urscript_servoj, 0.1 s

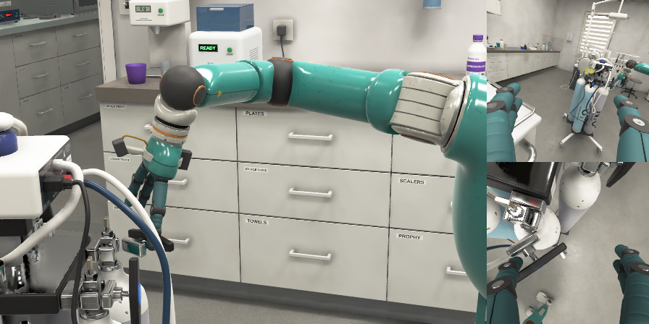R joints -45 65 76 112 -104 89 -48, 212 -681 887, 8 -32 -95, -80 -59 13, 126, tips 0 -74 146, 12 74 147, -12 74 147. L joints 52 46 17 128 -79 64 -98, 464 121 1082, 33 -94 -7, -93 -34 13, 126, tips 0 75 145, 12 -74 147, -12 -74 147. Torso joints 366. Camera 1217 -155 1311, -91 -31 -28, -32 95 -2
servoj([-0.7824, 1.1359, 1.3253, 1.9621, -1.8090, 1.5548, -0.8331]) # right
rq_move(0) # right
set_thumb([0.000, -0.074, 0.146]) # right
set_index([0.012, 0.074, 0.147]) # right
set_middle([-0.012, 0.074, 0.147]) # right
servoj([0.9069, 0.8112, 0.2936, 2.2288, -1.3822, 1.1166, -1.7137]) # left
rq_move(0) # left
set_thumb([0.000, 0.075, 0.145]) # left
set_index([0.012, -0.074, 0.147]) # left
set_middle([-0.012, -0.074, 0.147]) # left
set_torso([0.366])

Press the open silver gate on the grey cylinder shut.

servoj([-0.7296, 1.1127, 1.2971, 1.9240, -1.7881, 1.4803, -0.8887]) # right
set_thumb([0.000, -0.076, 0.145]) # right
